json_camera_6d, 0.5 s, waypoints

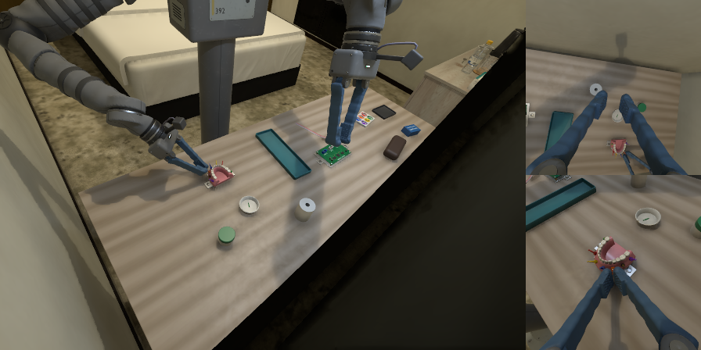R -187 -18 740, 60 54 59, 2 73 -69, 1. L 160 -80 508, -9 90 43, -74 23 -63, 22. Camera 609, 16 -64 -75
{"right": {"position": [-0.187, -0.018, 0.740], "rotation": [0.799, -0.424, -0.426, 0.020, 0.727, -0.687], "gripper": 0.001}, "left": {"position": [0.160, -0.080, 0.508], "rotation": [0.667, 0.374, -0.645, -0.739, 0.225, -0.634], "gripper": 0.022}}

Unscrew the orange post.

{"right": {"position": [-0.186, -0.016, 0.735], "rotation": [0.564, -0.808, 0.170, 0.569, 0.231, -0.789], "gripper": 0.000}, "left": {"position": [0.160, -0.080, 0.508], "rotation": [0.667, 0.374, -0.644, -0.739, 0.225, -0.635], "gripper": 0.022}}
